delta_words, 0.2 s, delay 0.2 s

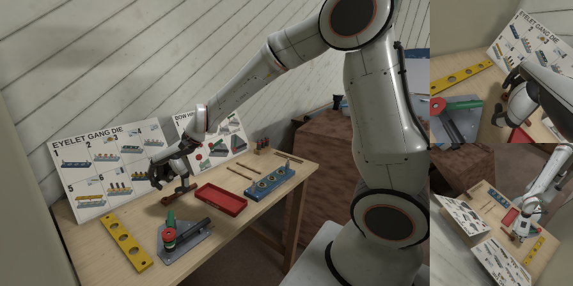R -167 446 623, -2 99 -14, -93 3 38, 30, tips 23 30 156, 23 102 158, 9 62 105, -14 57 94, -30 56 85. Base. Camera 546, -1 39 92, 100 2 0

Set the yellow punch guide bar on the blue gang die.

R left 37 down 1 near 30 tipaway 1 ccw 14 tipleft 1 open 1t500500500i500500500m500500499r500501500l500500500
